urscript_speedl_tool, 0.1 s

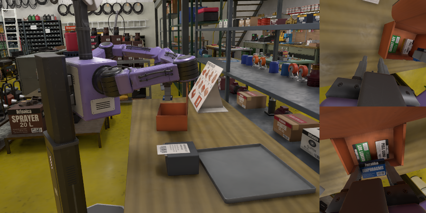R 33 337 1329, -1 100 -1, -8 -1 -100, 69. L 11 334 1532, 12 96 -27, -8 -26 -96, 33. Base. Camera 486, -1 28 96, 100 3 0

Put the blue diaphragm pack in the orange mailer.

speedl(in_tool([0.000, -0.045, 0.036, 0.00, 0.00, 0.00]), a=5) # right
rq_move(74) # right
speedl(in_tool([0.000, 0.000, 0.000, 0.00, 0.00, 0.00]), a=5) # left
rq_move(165) # left
set_base([0.000, 0.000, 0.00])
